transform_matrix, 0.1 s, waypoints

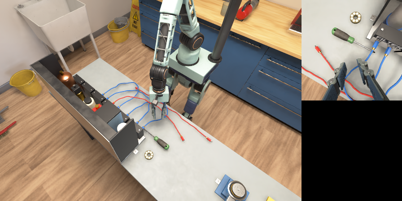R 445 106 126, 18 16 -97, 67 -74 0, 32. Base. Camera 831 409 976, -42 -39 -82, -66 75 -2
matrix: 0.719 0.672 0.179 0.445 0.652 -0.741 0.160 0.106 0.240 0.001 -0.971 0.126; gripper: 0.032
base: 0.000 0.000 0.000

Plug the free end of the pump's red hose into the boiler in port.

matrix: 0.601 0.785 0.152 0.434 0.760 -0.619 0.197 0.180 0.248 -0.003 -0.969 0.105
base: 0.000 -0.001 0.000
